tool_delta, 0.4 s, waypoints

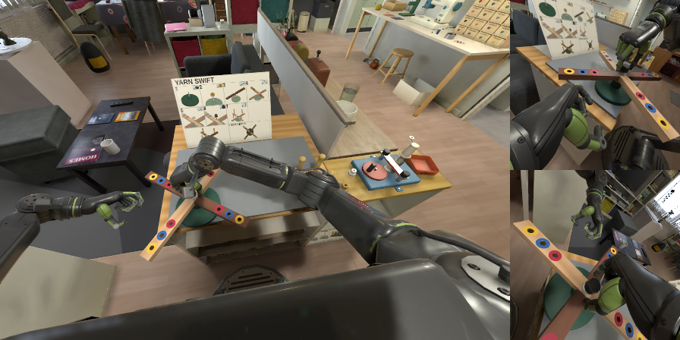R -215 501 281, -1 100 -3, -98 0 20, 33, tips 15 14 124, 15 80 125, 6 43 74, -10 40 66, -21 39 59. L -400 547 221, 70 64 -32, -42 0 -91, 29, tips 16 -16 107, 16 -77 107, 6 -43 74, -10 -40 66, -21 -39 59. Head -9 53. Camera 624, 0 80 60, 100 0 0

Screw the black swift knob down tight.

R483475498500498499501t500500500i500500500m500500500r500500500l500500499 L500500500500500500501t500500500i500500500m500500500r500501500l500500500
